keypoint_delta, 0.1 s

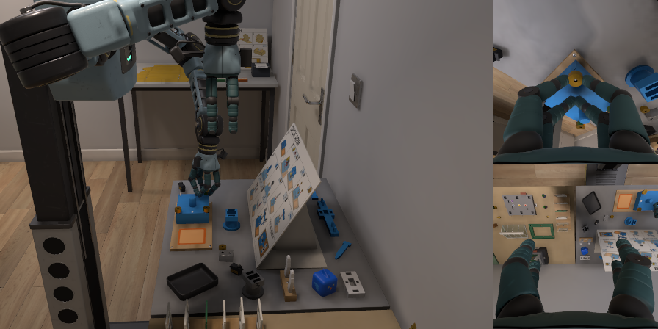R -41 280 807, 0 100 0, -7 0 100, 112, tips 19 -66 131, 19 66 131, -19 66 131, -19 -66 131. L -128 705 1273, -11 99 -13, 76 0 -65, 15, tips 19 15 130, 19 -16 131, -19 -6 130, -19 4 130. Base. Camera 1572, 1 43 90, 100 -2 0

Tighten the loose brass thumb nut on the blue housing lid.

R500500500 L501499500479501513507501501t500488496i501520491m500518490r500482489 B500500500
